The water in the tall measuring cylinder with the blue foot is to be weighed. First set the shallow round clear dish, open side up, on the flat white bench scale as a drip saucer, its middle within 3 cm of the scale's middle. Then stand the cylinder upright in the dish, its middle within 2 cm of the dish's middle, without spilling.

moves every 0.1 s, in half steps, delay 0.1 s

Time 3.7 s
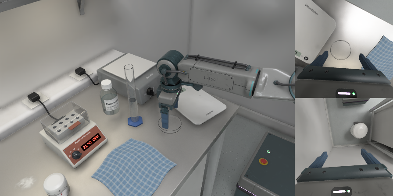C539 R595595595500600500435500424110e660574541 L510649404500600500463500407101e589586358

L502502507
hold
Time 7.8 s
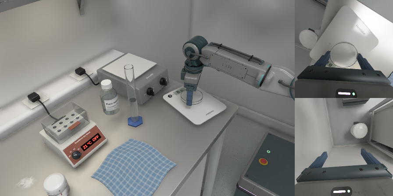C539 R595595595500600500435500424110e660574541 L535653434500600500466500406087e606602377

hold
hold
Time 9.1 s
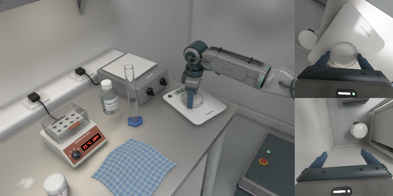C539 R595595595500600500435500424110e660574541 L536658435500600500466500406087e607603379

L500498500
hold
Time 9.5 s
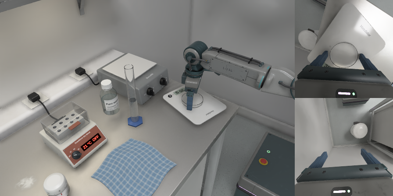C539 R595595595500600500435500424110e660574541 L536658435500600500466500406103e607603379

hold
L503476500
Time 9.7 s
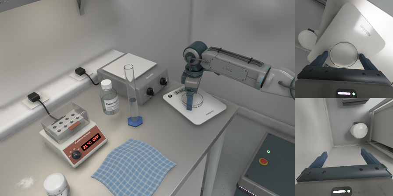C539 R595595595500600500435500424110e660574541 L535658435500600500466500406103e607603379

L501450499
L493416496500502503500
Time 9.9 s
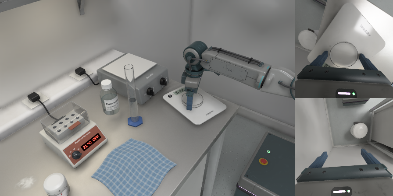C539 R595595595500600500435500424110e660574541 L536658435500600500466500406103e607603379

L480392492502502504500
L461376486503504508500
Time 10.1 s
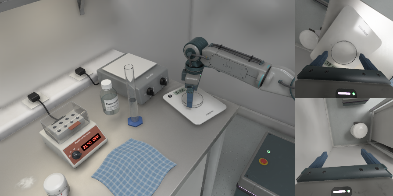C539 R595595595500600500435500424110e660574541 L535652435500600500466500406103e606602377

L445372482506506511463
L435370479506508514500
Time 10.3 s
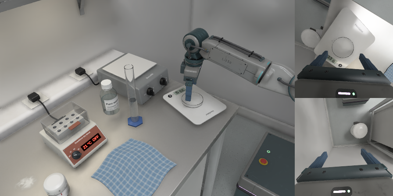C539 R595595595500600500435500424110e660574541 L533643434498600501465500406103e602600375

L433372479508510515500
L431372477506512517500
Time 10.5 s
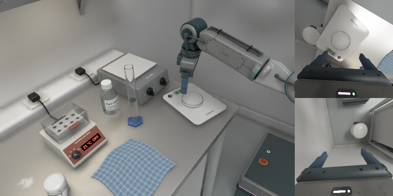C539 R595595595500600500435500424110e660574541 L528633432495600503463500407102e597597371

L428374477508512518500
L420380475508512518500
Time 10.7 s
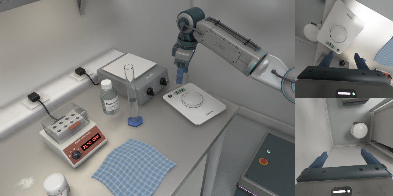C539 R595595595500600500435500424110e660574541 L522623431490599505460501408066e591592367

L410388471508510518500
L398400466508510518500
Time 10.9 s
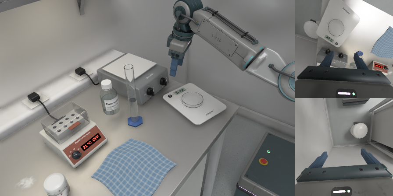C539 R595595595500600500435500424110e660574541 L516614429486599507457500410066e585587364

L390416463509510517500
L381434461508510515500
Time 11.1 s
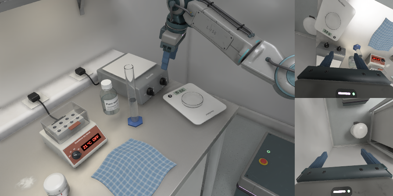C539 R595595595500600500435500424110e660574541 L508606426481598510455500411066e580581361

L377450460506508514500
L384468461505506513500
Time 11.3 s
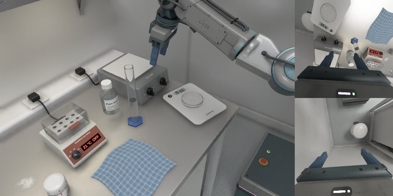C539 R595595595500600500435500424110e660574541 L499600423478597513452501412066e575576359

L395482463
L412492468503502506500
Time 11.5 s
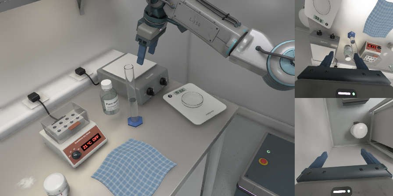C539 R595595595500600500435500424110e660574541 L489597420475596515450500413066e571572360

L430498473
L451500482
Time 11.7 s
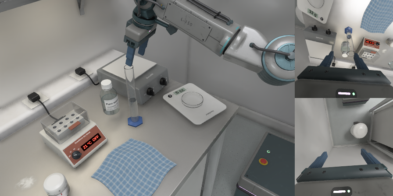C539 R595595595500600500435500424110e660574541 L481596417474595516450500414066e569570362

L468500490
L483498495499500501500
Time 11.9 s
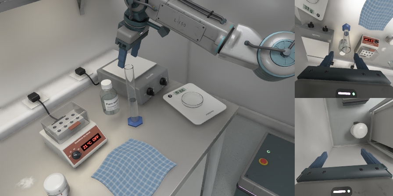C539 R595595595500600500435500424110e660574541 L475597416473595516449501414066e567569364

hold
hold
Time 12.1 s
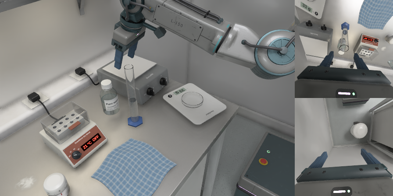C539 R595595595500600500435500424110e660574541 L473597415473595516449501414066e566569365

hold
hold
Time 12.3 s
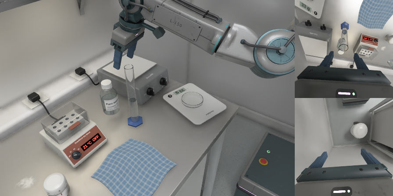C539 R595595595500600500435500424110e660574541 L473597415473595516449500414066e566569366

L508518497
L511542497
L513570495
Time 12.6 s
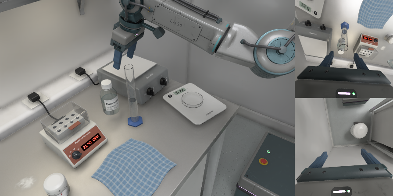C539 R595595595500600500435500424110e660574541 L473597415473595516449500414066e566569366

L510582495
L507578498
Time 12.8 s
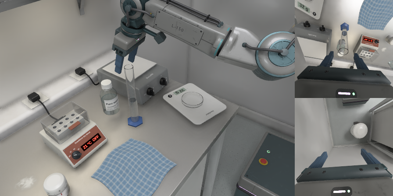C539 R595595595500600500435500424110e660574541 L474602415473595516449500414066e567571365

L506562500
L504538501
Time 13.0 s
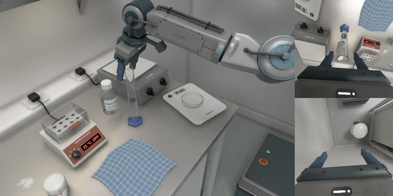C539 R595595595500600500435500424110e660574541 L474609414473595516449500414066e569573365

hold
hold
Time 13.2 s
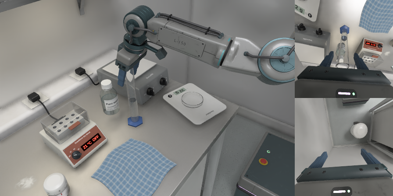C539 R595595595500600500435500424110e660574541 L474614414473595516449500414066e570574366

L503498500500500500460
L503496500500500500460
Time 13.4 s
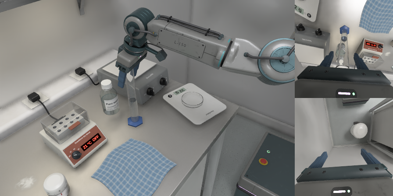C539 R595595595500600500435500424110e660574541 L474614414473595516449500414066e570575366

L503496500500500500460
hold
L503496500500500500460
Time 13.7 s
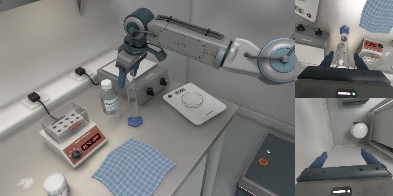C539 R595595595500600500435500424110e660574541 L474614414473595516449500414065e570575366

L503496500500500500481
hold
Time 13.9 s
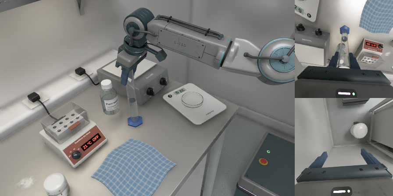C539 R595595595500600500435500424110e660574541 L474614414473595516449500414032e570575366

hold
hold
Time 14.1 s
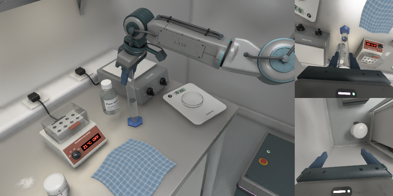C539 R595595595500600500435500424110e660574541 L474614414473595516449500414032e570575366

hold
L504476501
